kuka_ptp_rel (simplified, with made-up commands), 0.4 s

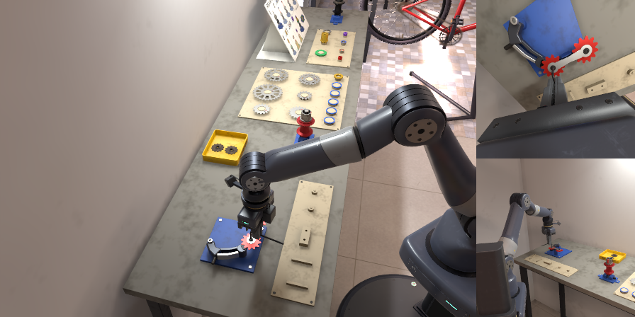R joints 31 44 65 0 71 -153, 522 -275 103, -1 0 -100, -84 -54 1, 3. Torso joints 512. Base. Camera 838 255 929, -34 -66 -67, -87 49 -4

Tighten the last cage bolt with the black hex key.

PTP_REL {A1 -0.21, A2 0.24, A3 -0.15, A4 -0.01, A5 -0.06, A6 3.90}
GRIP(0.4)
